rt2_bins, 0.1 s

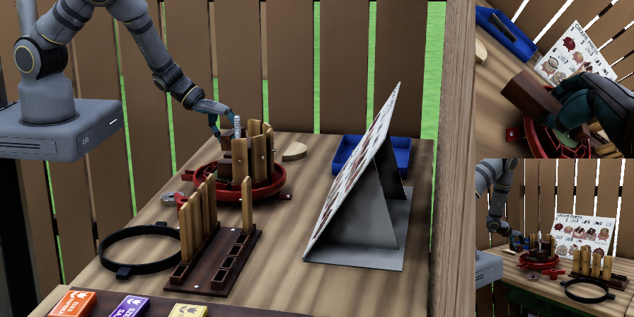R 488 119 112, 28 -4 -96, 94 -18 28, 26, tips 12 20 104, 19 58 105, 5 58 105. Base. Camera 979 -1475 670, -26 90 -35, 96 27 -4

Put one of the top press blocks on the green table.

0 144 135 126 127 130 120 219 128 128 128 128 128 128 128 128 128 128 128 128
